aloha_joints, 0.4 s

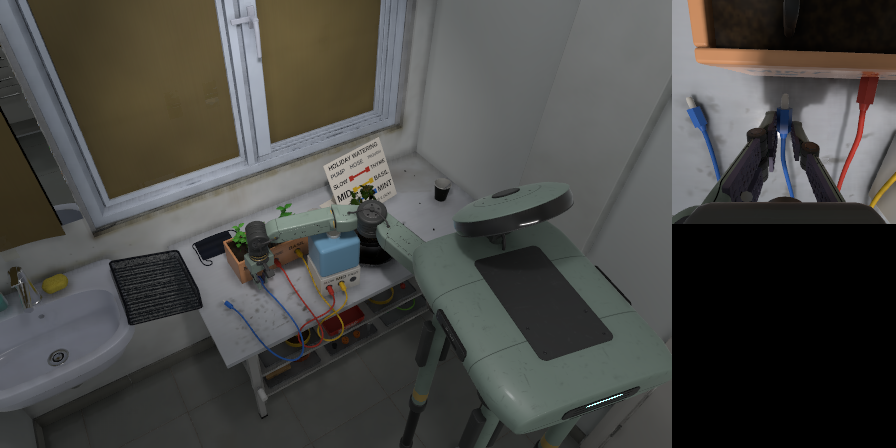R joints -17 98 -97 70 -86 84 -110, 642 500 57, 10 3 -99, 28 -96 0, 16. Torso joints 600. Base. Camera -490 600 1404, 68 -22 -70, -31 -95 0
[-0.292, 1.705, -1.700, 1.223, -1.496, 1.461, -1.920, 0.13, 0.600, 0.000, 0.000, 0.000]

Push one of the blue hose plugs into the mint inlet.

[-0.326, 1.695, -1.703, 1.115, -1.493, 1.471, -2.000, 0.00, 0.600, 0.000, 0.000, 0.000]
